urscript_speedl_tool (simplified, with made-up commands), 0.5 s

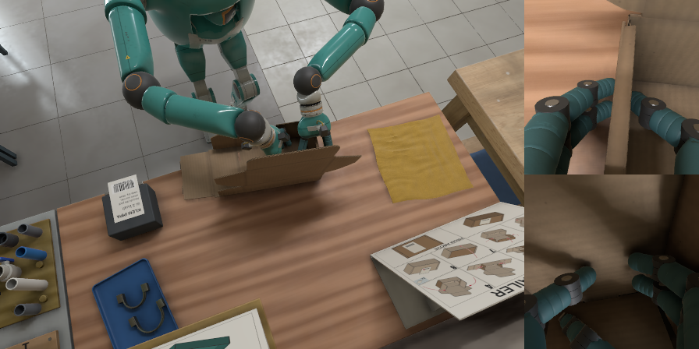R 80 845 396, 43 89 14, -11 -10 99, 30, tips 0 -22 143, 12 22 144, -12 26 146. L 174 832 355, 22 70 -68, -97 5 -26, 7, tips 0 21 145, 12 -3 147, -12 -3 147. Base. Camera 1646, 1 93 36, 100 -1 0

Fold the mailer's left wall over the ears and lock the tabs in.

right: speedl(in_tool([0.000, 0.000, 0.000, 0.00, 0.00, 0.00]), a=5)
right: rq_move(180)
right: set_thumb([0.000, 0.000, 0.000])
right: set_index([0.000, 0.000, 0.000])
right: set_middle([0.000, 0.000, 0.000])
left: speedl(in_tool([-0.004, -0.010, 0.003, 0.09, 0.01, 0.00]), a=5)
left: rq_move(255)
left: set_thumb([0.000, -0.024, -0.010])
left: set_index([0.000, 0.016, -0.010])
left: set_middle([0.000, 0.017, -0.011])
set_base([0.000, 0.000, 0.000])
